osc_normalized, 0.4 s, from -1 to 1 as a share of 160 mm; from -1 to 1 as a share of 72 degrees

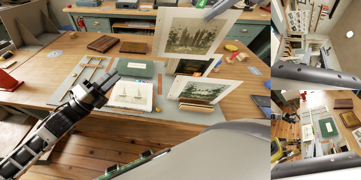R 368 -354 345, 33 62 -71, 88 -47 0, 3. L 361 -44 207, 41 -88 26, -22 18 96, 30. Base. Head -20 52. Camera 111 -26 434, 58 -21 -79, -34 -94 0

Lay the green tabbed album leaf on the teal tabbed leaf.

[0.062, 0.117, 0.165, 0.000, 0.000, 0.000, 0.99, 0.000, 0.000, 0.000, 0.000, 0.000, 0.000, 0.46, 0.000, 0.000, 0.000, 0.000, 0.000]
